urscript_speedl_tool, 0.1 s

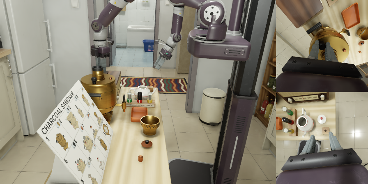R 137 423 1477, -49 87 -5, -11 0 99, 46. L -184 352 1142, 0 100 0, 72 -1 -69, 23. Base. Camera 608, 1 38 92, 100 -2 0

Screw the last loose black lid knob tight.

speedl(in_tool([0.000, 0.000, 0.000, 0.00, 0.00, 0.00]), a=5) # right
rq_move(131) # right
speedl(in_tool([-0.006, 0.003, -0.003, -0.03, 0.01, -0.18]), a=5) # left
rq_move(205) # left
set_base([0.000, 0.000, 0.00])
